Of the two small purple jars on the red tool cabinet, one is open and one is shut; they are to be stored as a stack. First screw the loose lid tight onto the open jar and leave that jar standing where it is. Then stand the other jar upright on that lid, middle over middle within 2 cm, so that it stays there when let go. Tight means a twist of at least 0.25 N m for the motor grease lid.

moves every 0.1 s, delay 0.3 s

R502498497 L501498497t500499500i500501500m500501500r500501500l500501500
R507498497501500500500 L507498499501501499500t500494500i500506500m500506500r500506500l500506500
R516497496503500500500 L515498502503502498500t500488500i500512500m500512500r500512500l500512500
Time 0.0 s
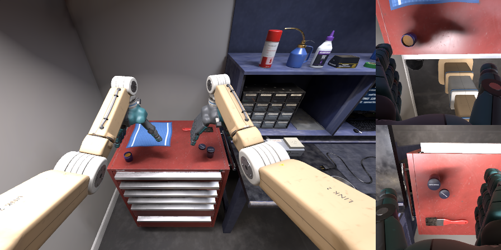C537 R526623390500600500400500500156t500404681i543593684m514593684r486593684l457593684e549580312 L438623386500600500600500500157t500597680i543407683m514407683r486407683l457407683e428586308

R526497496504500500500 L527498505505504496500t500488500i500512500m500512500r500512500l500512500
R535497495505500500500 L538498508508506494500t500490500i500511500m500511500r500511500l500511500
R541497495506500500500 L545499509511508492500t500490499i500511500m500511500r500511500l500511500
R544497495507500500500 L547500510514510490500t500490499i500511500m500511500r500511500l500511500
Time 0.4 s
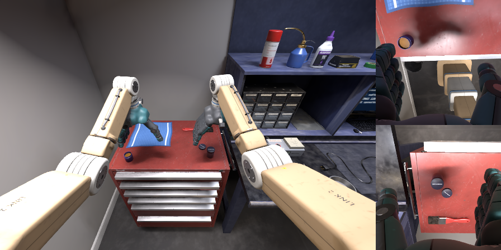C537 R529622390500600502400500500156t500404681i543593684m514593684r486593684l457593684e551582311 L441623387502600502600498499153t500592681i543412684m514412684r486412684l457412684e429587308

R547496495508500500500 L546500510516511489500t500490500i500511500m500511500r500511500l500511500
R549495495508500500500 L545500510518511489500t500489500i500511500m500511500r500511500l500511500
R551495495508500500500 L544500509519511489500t500489500i500511500m500511500r500511500l500511500
R551496495507500500500 L544501509519511490500t500489500i500511500m500511500r500511500l500511500
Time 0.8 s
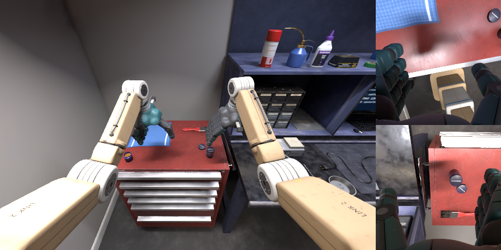C537 R548621389500599513400500500156t500404681i543593684m514593684r486593684l457593684e562591306 L461624393517597519598487483124t500578681i543428684m514428684r486428684l457428684e434591305

R549496495505500499500 L545501510519511490500t500489500i500511500m500511500r500511500l500511500
R547495496 L546501511519510491500t500489500i500511500m500511500r500511500l500511500
R543495497 L544501511518508493500t500489500i500511500m500511500r500511500l500511500
R538496497 L542501510516506494500t500489500i500512500m500512500r500512500l500512500
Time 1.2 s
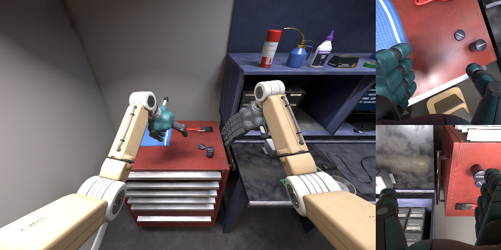C537 R570620388499597524400499500156t500404681i543593684m514593684r486593684l457593684e580596300 L481624399535585539590480462100t500567681i543441684m514441684r486441684l457441684e440601299

R531496497 L534501508512504495500t500489500i500512500m500512500r500512500l500512500
R525496497 L524499505508502497500t500489500i500512500m500512500r500512500l500512500
R515497497 L513499502504501498500t500489500i500506500m500506500r500506500l500506500
R505498497 Lt500488500i500506500m500506500r500506500l500506500
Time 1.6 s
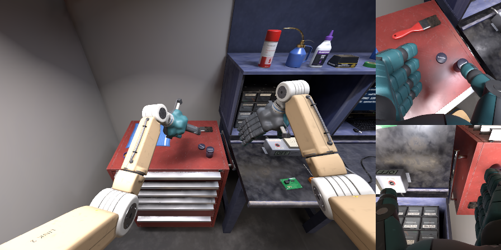C537 R586619388500597525400500500156t500404681i543593684m514593684r486593684l457593684e594592296 L498625404547572552584482449079t500557681i543452684m514452684r486452684l457452684e448606292

Lt500493500i500501500m500501500r500501500l500501500
Lt500493498i500506499m500506499r500506499l500506499
Lt500497500i500502500m500502500r500502500l500502500
Lt500496499i500502499m500502499r500502499l500502499
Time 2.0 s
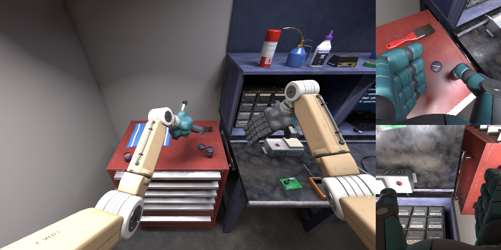C537 R594619387500597525400500500156t500404681i543593684m514593684r486593684l457593684e598590295 L505625406550566556582484445055t500545681i543463684m514463684r486463684l457463684e452606291

L500498498t500487498i500505499m500505499r500505499l500505499
R499496497 L499497497t500498500i500499500m500499500r500499500l500499500
L499496497t500499500i500499500m500499500r500499500l500499500
Lt500502501
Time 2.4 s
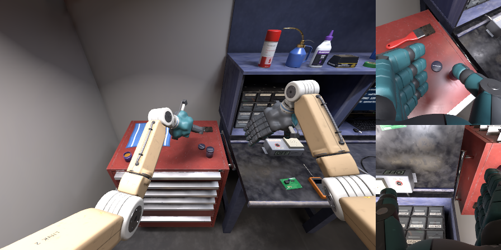C537 R594619387500597525400500500156t500404681i543593684m514593684r486593684l457593684e599590295 L505625406550566556582483445048t500540680i543466683m514466683r486466683l457466683e452606291

hold
hold
R498499499 L499500498
R498504498e496503505 L499505498e499502505
R499512498e497511505 L499512498e499510505
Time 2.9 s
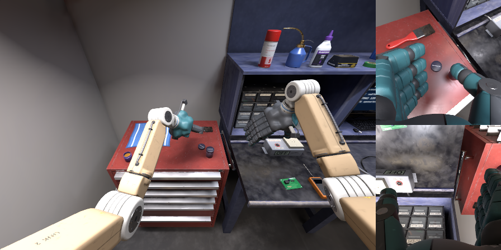C537 R594618387500597525400500500156t500404681i543593684m514593684r486593684l457593684e599590295 L505625406550566556582483446045t500537680i543466683m514466683r486466683l457466683e452607291

R499520498e497517505 L498520498e499516505
R499524499e496520504 L499524498e499517504
R499523499e496519504 L499523498e499517504
R499518498e497517505 L499519498e499516505
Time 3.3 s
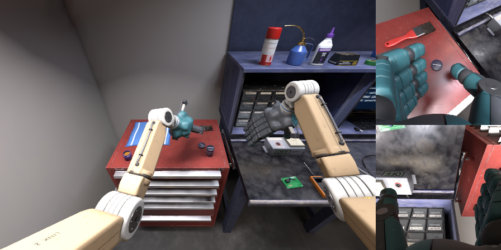C537 R594619387500597525400500500156t500404681i543593684m514593684r486593684l457593684e599589295 L505625406550566556582483446046t500537680i543466683m514466683r486466683l457466683e452606291

R499516498e497517505 L499517498e499516506
R499517498e497518505 L499518498e499516506
R499518498e496518505 L499519498e499516506
R499516498e497517506 L499517499e499516506
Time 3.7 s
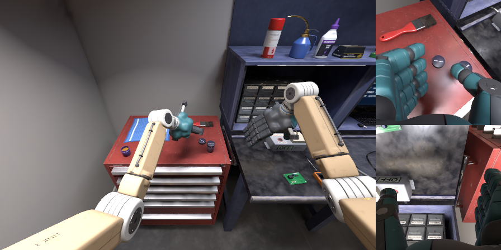C537 R594620387500597525400500500156t500404681i543593684m514593684r486593684l457593684e599591294 L505626405550566556582483445046t500537680i543466683m514466683r486466683l457466683e452607290

R499511499e497514507 L499511499e499514507
L499503498
R498498498
hold
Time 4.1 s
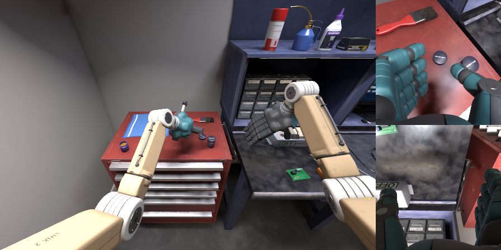C537 R594619387500597525400500500156t500404681i543593684m514593684r486593684l457593684e599590294 L505626405550566556582483446046t500537680i543466683m514466683r486466683l457466683e452606291

hold
hold
L508500505t500496500i500503500m500503500r500503500l500503500
L517500511t500491500i500508500m500508500r500508500l500508500
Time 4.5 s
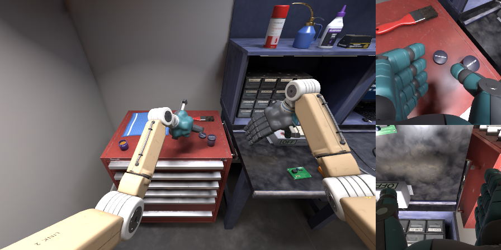C537 R594618387500597525400500500156t500404681i543593684m514593684r486593684l457593684e599590295 L505624405550566556582483446046t500537680i543466683m514466683r486466683l457466683e452607291

L529501518t500497499i500501500m500501500r500501500l500501500
L535503522501500500500t500489497i500504499m500504499r500504499l500504499
L535505522t500496500i500503500m500503500r500503500l500503500
L529507517
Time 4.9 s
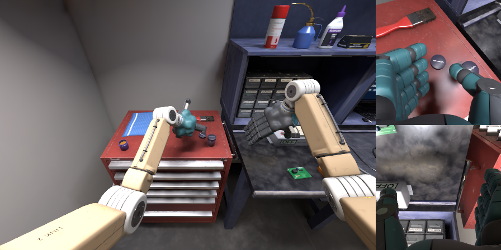C537 R594618387500597525400500500156t500404681i543593684m514593684r486593684l457593684e599590295 L511625409550566555582483445037t500533680i543470683m514470683r486470683l457470683e454604293

L517509509t500498502i500503501m500503501r500503501l500503501
L505510501t500498501i500504501m500504501r500504501l500504501
L498510497t500491497i500503499m500503499r500503499l500503499
L498508496t500498500i500502500m500502500r500502500l500502500
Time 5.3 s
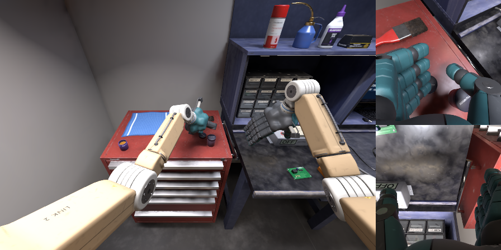C537 R593618387500597525400500500156t500404681i543593684m514593684r486593684l457593684e599590294 L525629419551566555582483445030t500529680i543473683m514473683r486473683l457473683e461591302

L499509495
L499508495
hold
Ll500499501
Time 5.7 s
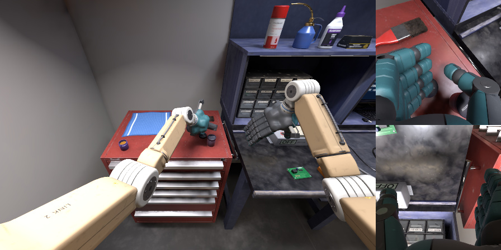C537 R594618387500597525400500500156t500404681i543593684m514593684r486593684l457593684e599590295 L526631420550565557582485445022t500525679i543477683m514477683r486477683l457477683e463589304

L497508495
L490506494
R499498499 L481505492
L470505490
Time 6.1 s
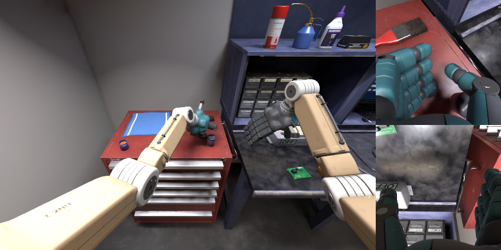C537 R594618387500597525400500500156t500404681i543593684m514593684r486593684l457593684e599590295 L526631420550566557582485445023t500526680i543478683m514478683r486478683l457478683e463588304

L463505489498499500500l500497502
L460505489497496501500
L460505490496493502500
L461506489496491503500l500497501
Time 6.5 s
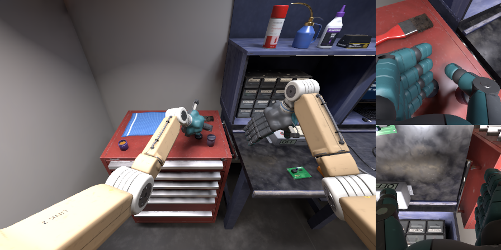C537 R593618387500597525400500500156t500404681i543593684m514593684r486593684l457593684e598590295 L519631418550566557582484445022t500526680i543478683m514478683r486478683l457478683e458594301

L461506489495491503500l500496501
L461506488495491503500l500496502
L460506487495491503500
L460506486495491503500
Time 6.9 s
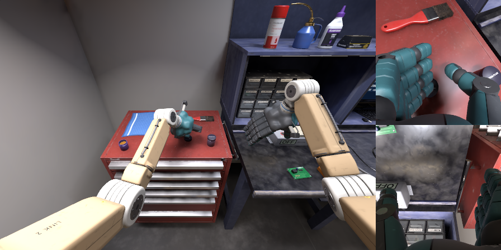C537 R594618387500597525400500500156t500404681i543593684m514593684r486593684l457593684e599590295 L502631414542569559588485455023t500526680i543478683m514478683r486478683l457478683e453601297

L460506486495491503500l500495502
L460506487494491503500
L460507487494491502500
L459507487495491502500
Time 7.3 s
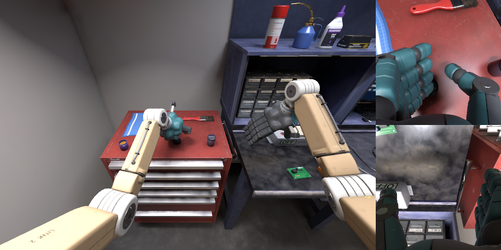C537 R594618387500597525400500500156t500404681i543593684m514593684r486593684l457593684e599590295 L486632410531574559594486468023t500526680i543478683m514478683r486478683l457478683e448606293

L459507486495491502500l500494502
L460507486495491502500
L463507487495492501500
L469506489495493501500
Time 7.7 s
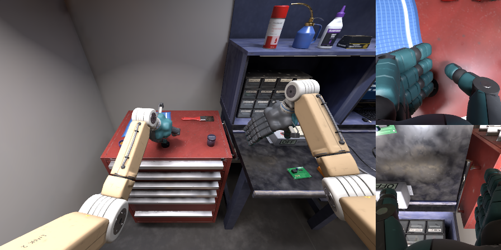C537 R594618387500597525400500500156t500404681i543593684m514593684r486593684l457593684e599590295 L470632405521579557597487482023t500526680i543478683m514478683r486478683l457478683e441609290

L476506491496495501500
L486502494l500493502
L493496496499498500500t500503500i500496500m500496500r500496500l500490502
L497489498494496500500t500508500i500491500m500491500r500491500l500484502
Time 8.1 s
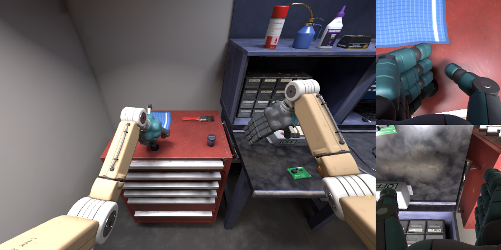C537 R594618387500597525400500500156t500404681i543593684m514593684r486593684l457593684e599590295 L457633401514583554599488493023t500526680i543478683m514478683r486478683l457478683e434610289

L498483498489494499500t500514500i500487500m500487500r500487500l500481501
L496484494483490500500t500515500i500487500m500487500r500487500l500485500
L493490490478487501500l500491500
L491494490476486501500
